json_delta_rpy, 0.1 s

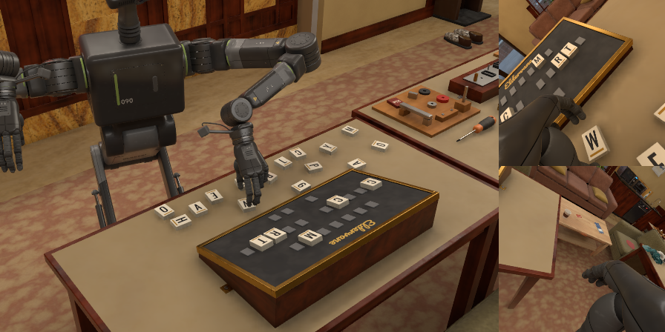R 367 -360 216, -1 0 -100, 99 -15 -1, 96, tips 15 -12 123, 21 106 124, 4 106 125, -13 107 122, -28 104 102. L 509 187 46, 0 0 -100, -100 -3 0, 66, tips 15 -6 124, 24 -87 125, 7 -88 126, -10 -40 66, -21 -39 60. Base. Camera 1721 -274 996, -78 30 -55, 36 93 0

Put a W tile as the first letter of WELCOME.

{"left": {"position": {"x": 0.1, "y": 0.7, "z": -7.5}, "grip": 0.58, "index": {"index_x": 0.0, "index_y": 1.0, "index_z": 0.0}}}
